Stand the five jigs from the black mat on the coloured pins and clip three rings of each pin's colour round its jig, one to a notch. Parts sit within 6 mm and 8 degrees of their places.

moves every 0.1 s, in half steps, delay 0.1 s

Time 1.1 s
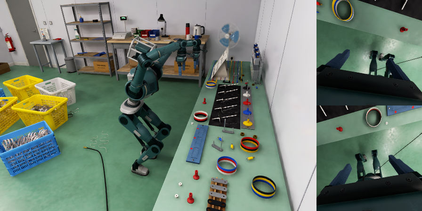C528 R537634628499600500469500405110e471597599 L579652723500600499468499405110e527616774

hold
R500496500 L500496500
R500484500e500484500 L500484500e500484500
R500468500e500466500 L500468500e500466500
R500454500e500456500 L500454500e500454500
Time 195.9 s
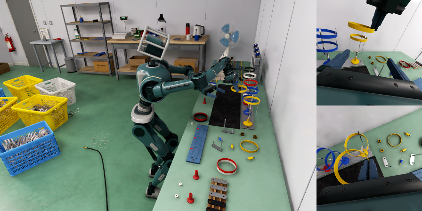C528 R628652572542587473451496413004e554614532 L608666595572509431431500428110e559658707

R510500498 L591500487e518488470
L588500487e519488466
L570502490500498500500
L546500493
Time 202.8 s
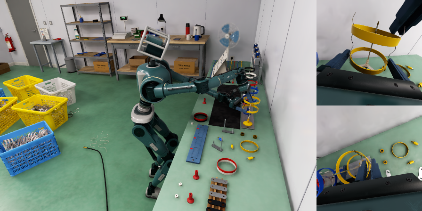C528 R647665559541587472451496413015e558623539 L652685574573509432432501427110e563672667

R500446500 L430464564e500472609
R499468502 L436446561e499458601
R500488500 L439434558e497448591
L448434550e495448575
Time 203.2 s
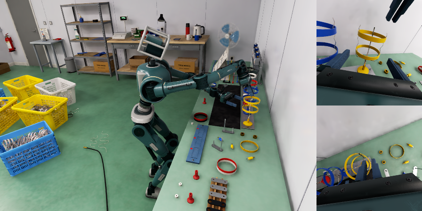C528 R647654559541587472451496413015e558618541 L638678587573509432432501427110e563667690

L459444538e495456554
L475464523
L489482509
hold
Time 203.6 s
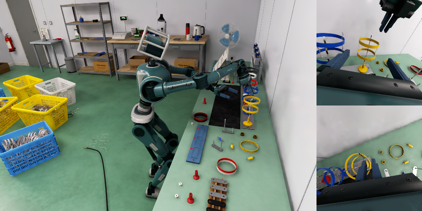C528 R647653559541587472451496413015e558618541 L629667595573509432432501427110e562658702

hold
hold
hold
R492502479500502500507
R482506457
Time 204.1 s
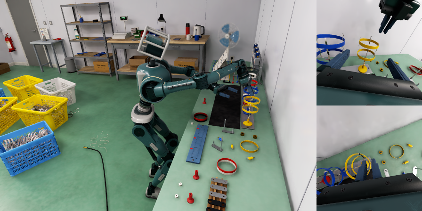C528 R647654559541587472451496413015e558618541 L629667596573509432431501427110e562658703

R473524434501502498500
R467546423501502498500
R466566417503504500500
R466574420503504500500e464530420
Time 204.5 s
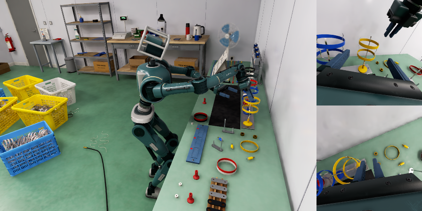C528 R642658547542586472450496414022e554620527 L629667596573509432431501427110e562658703

R466576420e458526426
R465574421501504498500 L500500500
R466574420
R466576420501504498500
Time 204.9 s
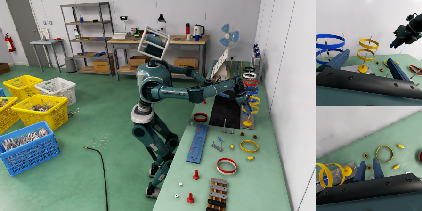C528 R635674530542586472448498415022e545627511 L629667596573509432431501427110e562658703

R468574421
R465574421503504500500
R465576421
R468572424501504498500e462524467
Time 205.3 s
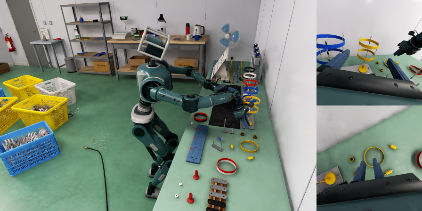C528 R627689514542587472446499416022e536634500 L629667596573509432431501427110e562658703

R473560437
R482540457
R490522478
R498508490
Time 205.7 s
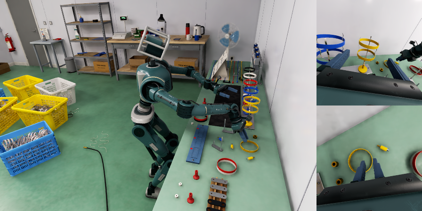C528 R622702501542586472444500417022e529638494 L629667596573509432431501427110e562658703

hold
R500500500
hold
hold
R504514498
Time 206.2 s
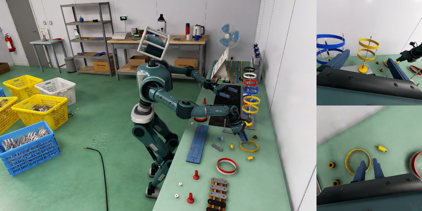C528 R621703499542586472444500417022e528639494 L629667596573509432431501427110e562658703

R508530497
R514546493502500501500
R515552492
R515552492
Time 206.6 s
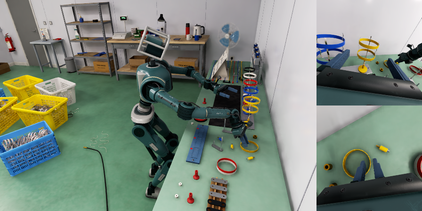C528 R623710498541587472444500417022e530641495 L629667596573509432431501427110e562658703

R511546494
R507532495
R505520497
R503510497
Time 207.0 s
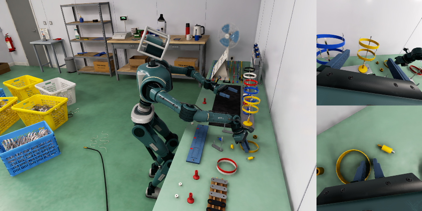C528 R625718497541587472444500417022e533646498 L629667596573509432431501427110e562658703

hold
hold
R500498500500500500478
hold
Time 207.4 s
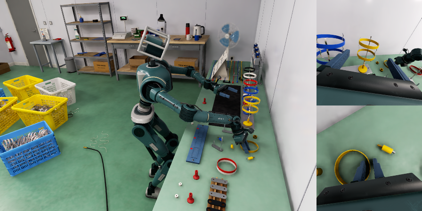C528 R626719497541587472444500417022e534647499 L629667596573509432431501427110e562658703

hold
hold
hold
hold
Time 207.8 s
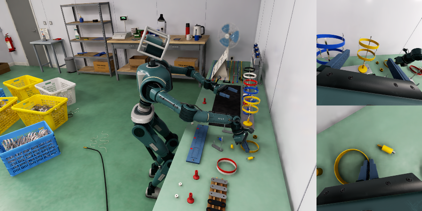C528 R626719497541587472444500417005e534646499 L629667596573509432431501427110e562658703

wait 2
R500486500 L502498491
R500470503e498478496 L503498484
R501446511 L504496480499500502500
R499428523 L505498483
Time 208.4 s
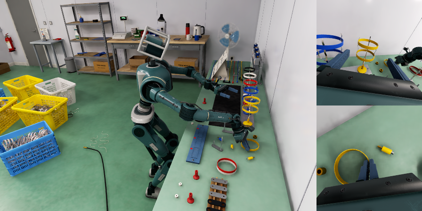C528 R626715497541587472444500417005e533645498 L630666593572509432431501427110e562658701

R501414538 L504498490
R502408549
R502406558499498502500
R503404561e514460512 L500500500
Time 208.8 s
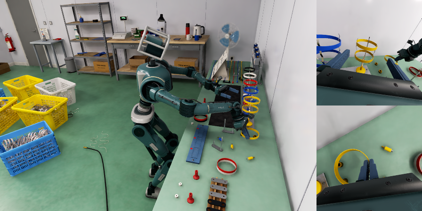C528 R626697506541587472444500417005e533638497 L630666592573509432431500427110e563658699

R503404561500498500500e512454513
R501402559500498500500
R501404559499498502500
R503404561499498502500
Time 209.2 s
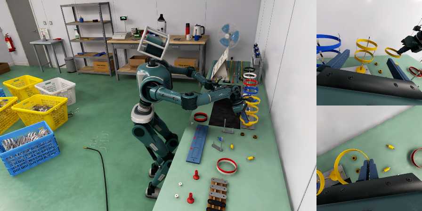C528 R626676518542587473446500416005e536629500 L630666591573509432431500427110e563658699

R503408564500498500500
R503412566500498500500
R502430574500496500500e524458540
R503450585
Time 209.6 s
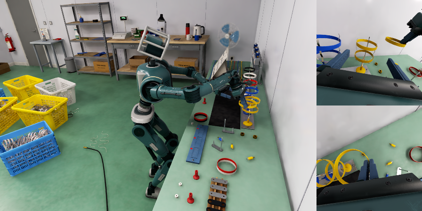C528 R627658532542587473447499415005e540621506 L630666591573509432431500427110e563658699

R503472596499496502500
R504488607
R505498613498496499500
R504500610498496499500
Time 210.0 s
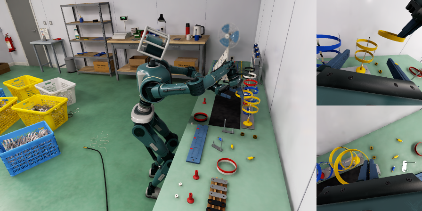C528 R628652553542587474449498414005e547616517 L630666591573509432432500427110e563658699

R503500588500496500500e526492558
R503502564e517490544
R502500534
hold
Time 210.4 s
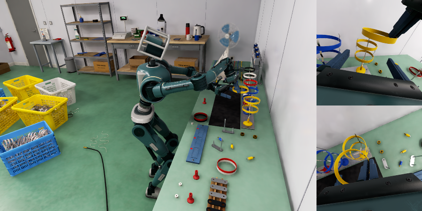C528 R629652569542587474451498413005e553615530 L630666591573509432432500427110e563658699

R500500500
hold
hold
R514502493 L516504490
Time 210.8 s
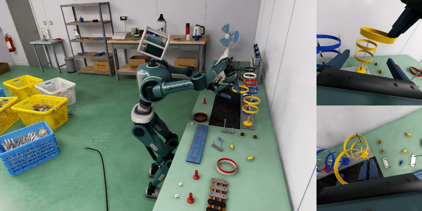C528 R629652570543587474451498413005e554614531 L630666591573509432431500427110e563658699

R531504482 L535510478
R553506470 L557514462
R567508460 L569514452501500498500
R566510462 L572510446e520496416
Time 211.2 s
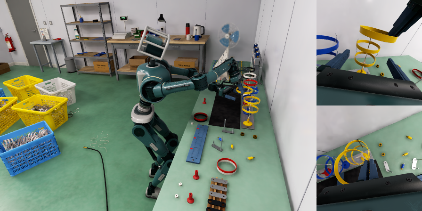C528 R636653565542587474451498413005e555616533 L639668586572509432431500427110e565659692

R555510468500498500500 L567506445
R538510478 L560500446
R525510487 L551500451
R512510495 L539498462
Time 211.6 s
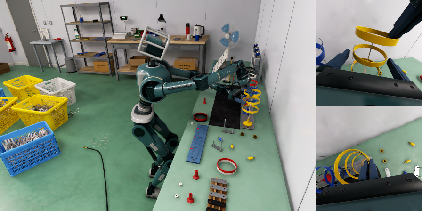C528 R647655559542587475452498413005e558619539 L652669575572509432431501427110e568658675

R504510498 L527500476500500500490
R500510500 L513498488
L503500497
R500502500 L500508500
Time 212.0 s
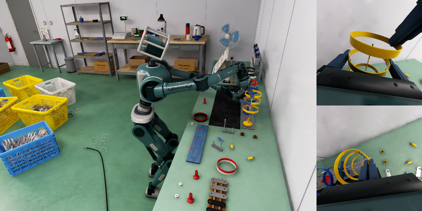C528 R648658559542587475452498412005e558620539 L657669570572509432431501427105e568657664

R500500500502500501500 L500516500500498500494
L500522500
L500522500500500500500
hold
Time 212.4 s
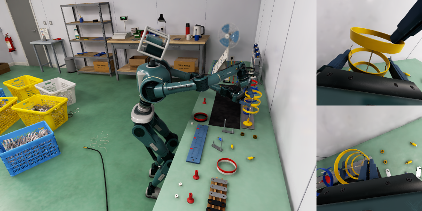C528 R648658559542587475452498412005e558620540 L657672570573509432432501427104e567660663

L500504500
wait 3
R500502500 L499502502
R500506500
R500514500 L496500502
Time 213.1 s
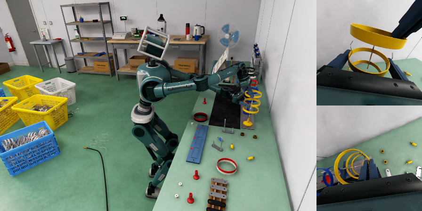C528 R648658559542587475452498412005e558620540 L657673570573509432432501427104e567661663

R500520500
R500522500
R500524500
R500526500
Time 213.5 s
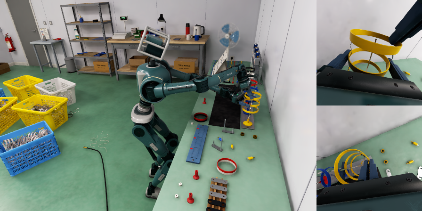C528 R648661559542587475452498413005e558622539 L656673571573509432432501427104e567662664

R500526500e498502496
R500526500e500502497
R500524500e501510496
R500520500 L500504500
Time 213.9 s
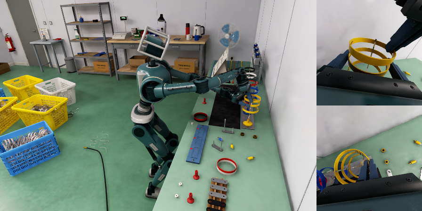C528 R648667559542587475452498412005e558623538 L656673570573509432432501427104e567661664

R500514500 L500508500
L499514502
R500502500 L499516502
L500516500
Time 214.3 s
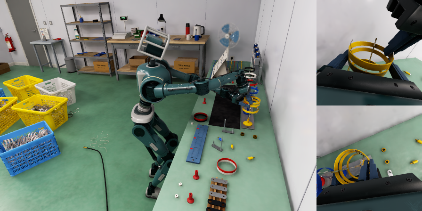C528 R648670559542587475452498412005e559625537 L656675570573509432432501427104e566663663

L501510498
R500500500
hold
hold
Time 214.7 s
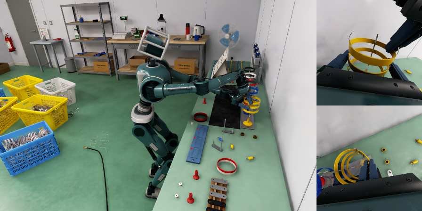C528 R648670559542587475452498412005e558625537 L656677570573509432432501427104e565665662

R500500500500500500511 L500500500500500500510
hold
hold
hold
R500492500 L493500508
